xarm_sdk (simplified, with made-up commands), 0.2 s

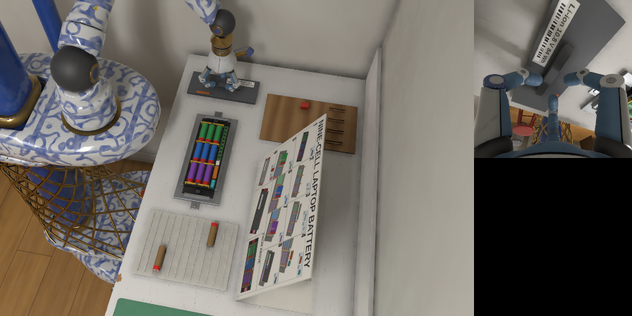R 364 275 31, -2 -1 -100, -2 -100 1, 38, tips 0 -27 133, 23 13 133, -23 14 133. Base. Camera 566 -728 1213, -8 53 -85, 99 17 2
arm.set_servo_cartesian([364.2, 274.9, 30.9, 179.4, 0.9, -1.2])
arm.set_gripper_position(225)
arm.move_thumb(0.0, -26.9, 132.8)
arm.move_index(23.3, 13.1, 132.7)
arm.move_middle(-23.1, 13.5, 132.5)
base.move(0.0, 0.0, 0.0)

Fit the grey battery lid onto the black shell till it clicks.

arm.set_servo_cartesian([369.3, 275.2, 24.6, 179.9, 0.5, -1.2])
arm.move_thumb(0.0, -27.3, 133.0)
arm.move_index(23.6, 13.2, 132.9)
arm.move_middle(-22.6, 13.1, 132.1)
base.move(0.1, 0.0, 0.0)
